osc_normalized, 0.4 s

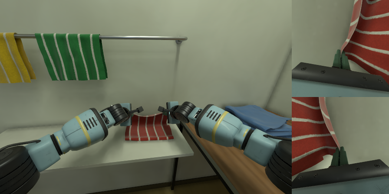R 845 -114 71, 83 28 -49, 49 5 87, 2. L 831 85 68, 85 -16 -50, -51 -5 -86, 2. Base. Head 0 22. Camera 246 0 415, 93 0 -37, 0 -100 0

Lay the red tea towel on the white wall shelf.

[-0.161, -0.009, -0.119, -0.014, 0.082, -0.002, 1.00, -0.165, -0.010, -0.115, -0.005, 0.078, 0.001, 1.00, 0.000, 0.000, 0.000, 0.000, 0.000]
